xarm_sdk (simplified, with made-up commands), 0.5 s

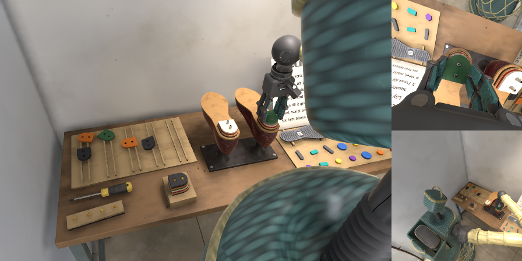R 586 -361 215, 0 0 -100, 15 99 0, 52. Base. Camera 2 204 822, 66 -32 -67, -41 -91 3
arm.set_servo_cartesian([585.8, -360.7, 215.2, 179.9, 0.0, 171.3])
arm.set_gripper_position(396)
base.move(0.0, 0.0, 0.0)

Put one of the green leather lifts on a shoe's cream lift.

arm.set_servo_cartesian([585.3, -361.7, 207.5, 179.9, 0.0, 171.3])
arm.set_gripper_position(352)
base.move(0.2, 0.1, 0.0)
